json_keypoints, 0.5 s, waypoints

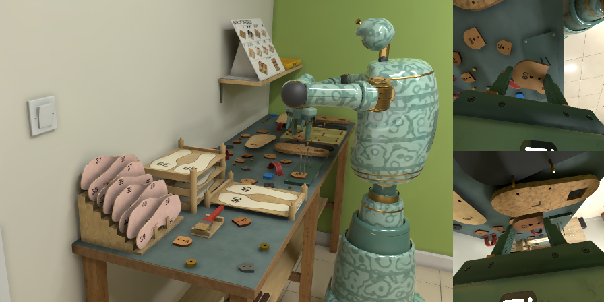R 434 -114 107, 0 64 -77, -100 0 1, 58. L 351 133 145, 1 0 -100, -89 45 -1, 61. Base. Camera -39 1960 645, 35 -89 -30, -93 -37 2
{"right": {"points": [434.8, -190.5, 199.7, 473.0, -114.3, 106.8, 395.5, -114.2, 107.3]}, "left": {"points": [349.4, 132.9, 265.2, 314.6, 151.1, 144.9, 386.6, 114.6, 145.6]}, "base": [0.0, 0.0, 0.000]}

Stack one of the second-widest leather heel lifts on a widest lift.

{"right": {"points": [434.8, -190.6, 199.8, 468.1, -114.3, 107.0, 400.6, -114.3, 107.4]}, "left": {"points": [318.3, 110.9, 266.6, 282.8, 110.1, 146.6, 353.6, 110.4, 146.6]}, "base": [0.0, -0.1, 0.000]}
